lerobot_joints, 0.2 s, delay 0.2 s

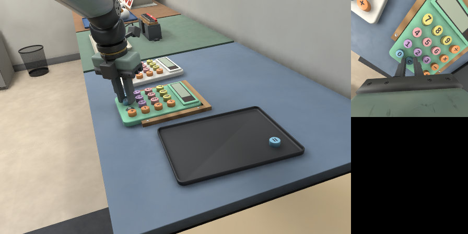R joints -64 67 -5 53 4 55 15, 375 630 34, 6 6 -100, 72 -70 0, 19. Torso joints 518. Camera 312 -73 369, 22 83 -51, 95 -31 -10
{"j1.pos": -64.4, "j2.pos": 67.1, "j3.pos": -4.7, "j4.pos": 52.9, "j5.pos": 3.6, "j6.pos": 55.4, "j7.pos": 15.0, "grip.pos": 18, "t1.pos": 518.4}

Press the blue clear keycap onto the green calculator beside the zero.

{"j1.pos": -64.4, "j2.pos": 66.8, "j3.pos": -4.6, "j4.pos": 53.3, "j5.pos": 3.6, "j6.pos": 55.2, "j7.pos": 15.0, "grip.pos": 31, "t1.pos": 518.2}
